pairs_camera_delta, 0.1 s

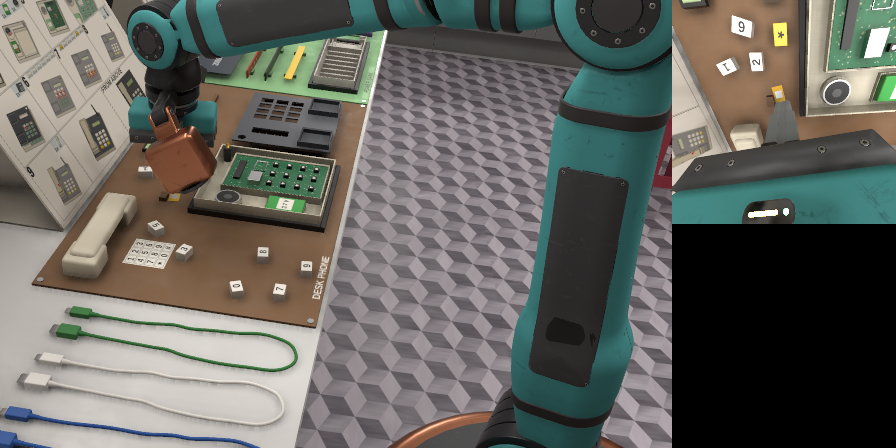R -226 -58 1112, -8 82 57, 100 6 6, 0. Camera 635, 8 -82 -57

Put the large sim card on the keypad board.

position x=+0 y=-1 z=+7
